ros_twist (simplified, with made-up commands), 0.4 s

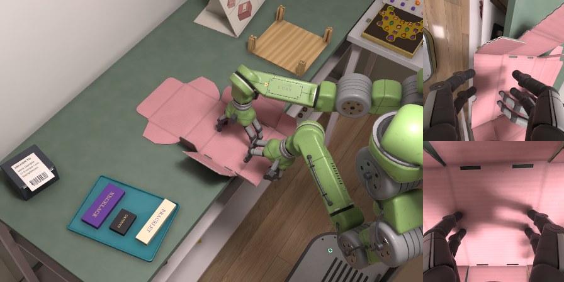R 553 -13 16, 1 0 -100, -100 0 -1, 115, tips 18 -63 147, 18 68 146, -18 68 146, -18 -62 147. L 424 69 51, 49 3 -87, 87 10 49, 65, tips 18 40 147, 18 -40 147, -18 -40 147, -18 40 147. Base. Camera 59 916 1365, 33 -51 -80, -82 -57 3

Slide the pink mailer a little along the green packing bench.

right_twist: {linear: {x: 0.028, y: 0.001, z: -0.001}, angular: {x: 0.00, y: 0.00, z: 0.00}}
right_gripper: {position: 0.113}
right_thumb: {thumb_x: 0.002, thumb_y: -0.004, thumb_z: 0.001}
right_index: {index_x: 0.000, index_y: -0.009, index_z: -0.001}
right_middle: {middle_x: 0.000, middle_y: -0.003, middle_z: 0.000}
right_ring: {ring_x: 0.000, ring_y: -0.006, ring_z: -0.004}
left_twist: {linear: {x: 0.077, y: -0.013, z: -0.078}, angular: {x: 0.06, y: -0.06, z: -0.18}}
left_gripper: {position: 0.065}
left_thumb: {thumb_x: 0.000, thumb_y: 0.000, thumb_z: 0.000}
left_index: {index_x: 0.000, index_y: 0.000, index_z: 0.000}
left_middle: {middle_x: 0.000, middle_y: 0.000, middle_z: 0.000}
left_ring: {ring_x: 0.000, ring_y: 0.000, ring_z: 0.000}
cmd_vel: {linear: {x: 0.000, y: 0.000}, angular: {z: 0.000}}
